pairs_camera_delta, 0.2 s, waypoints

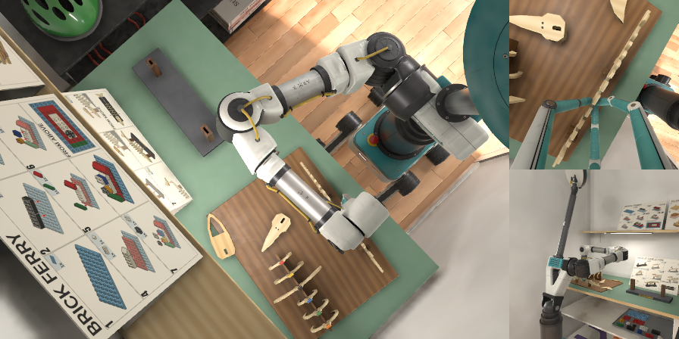R 245 132 1405, 0 12 99, 81 -59 7, 3, tips 0 -10 199, 6 5 199, -4 4 199. Base. Camera 1468, 0 -12 -99

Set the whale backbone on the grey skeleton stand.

position x=-4 y=-7 z=-37 rotation rx=-0.5 ry=-0.5 rz=-0.4 grip=-3 thumb thumb_x=+0 thumb_y=+6 thumb_z=-3 index index_x=-7 index_y=-5 index_z=-3 middle middle_x=+6 middle_y=-7 middle_z=-3 | base forward=+0 left=+0 turn_left=+0.0
